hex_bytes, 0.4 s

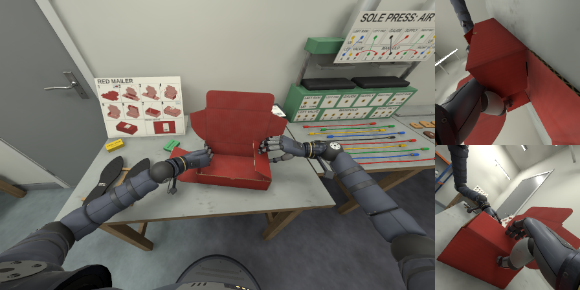R 196 449 378, -71 69 17, -69 -72 8, 56, tips 15 11 125, 21 82 125, 4 82 125, -13 83 122, -28 84 109. L -55 489 433, 14 35 93, -99 1 14, 0, tips 14 -42 123, 21 -53 126, 5 -54 124, -13 -47 121, -28 -49 110. Base. Head 6 46. Camera 545, 0 71 70, 100 0 0

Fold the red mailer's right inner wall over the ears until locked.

8467F8857AC871D7716C28068047F3800800800800800800800800800800800800800800800800800800FF1800800800800800800800800800800800800800800800800800800800800
